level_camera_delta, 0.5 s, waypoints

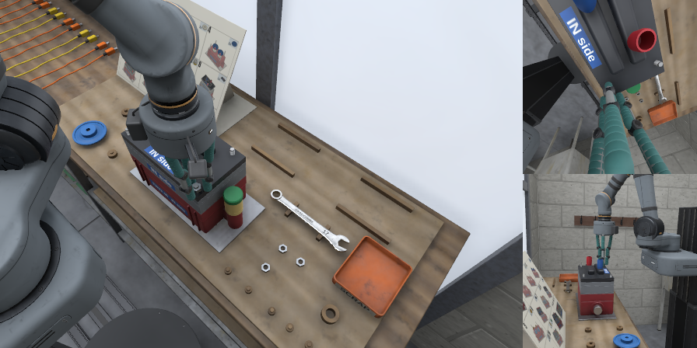R -107 519 349, 1 100 0, 43 -1 90, 24. Base. Camera 1560, 2 81 59, 100 -2 0

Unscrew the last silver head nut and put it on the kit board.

R500497500500627500503 B500500500
